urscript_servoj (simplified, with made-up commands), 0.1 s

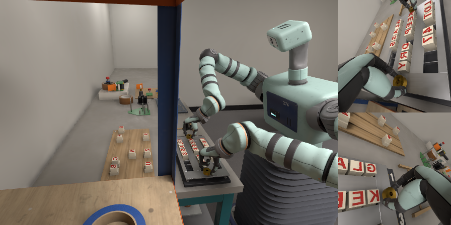R joints 129 38 -112 109 111 -98 171, 519 -80 41, 0 0 -100, 71 -71 0, 11, tips 13 24 104, 13 57 106, 6 38 53. L joints 75 77 -59 119 94 -59 32, 521 172 41, 0 0 -100, -68 73 0, 12, tips 13 -22 105, 12 -57 106, 6 -38 54. Torso joints 138. Base. Camera 744 680 470, -15 -92 -37, -99 16 2
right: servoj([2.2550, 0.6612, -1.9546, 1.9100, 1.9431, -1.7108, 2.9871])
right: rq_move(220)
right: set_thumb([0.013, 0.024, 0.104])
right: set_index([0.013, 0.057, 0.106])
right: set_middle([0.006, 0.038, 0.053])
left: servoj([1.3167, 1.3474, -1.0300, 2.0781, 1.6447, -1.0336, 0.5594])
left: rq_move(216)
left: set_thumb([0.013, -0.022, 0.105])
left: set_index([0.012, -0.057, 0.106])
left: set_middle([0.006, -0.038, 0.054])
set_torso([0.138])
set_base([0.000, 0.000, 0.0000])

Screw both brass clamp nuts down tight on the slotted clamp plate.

right: servoj([2.2569, 0.6541, -1.9609, 1.8987, 1.9601, -1.7126, 3.0003])
right: rq_move(228)
right: set_thumb([0.013, 0.023, 0.104])
right: set_index([0.013, 0.058, 0.106])
right: set_middle([0.006, 0.038, 0.054])
left: servoj([1.3355, 1.3563, -1.0550, 2.0725, 1.6707, -1.0109, 0.5104])
left: rq_move(219)
left: set_thumb([0.013, -0.021, 0.105])
left: set_index([0.013, -0.057, 0.106])
left: set_middle([0.006, -0.037, 0.054])
set_base([0.000, 0.000, 0.0002])
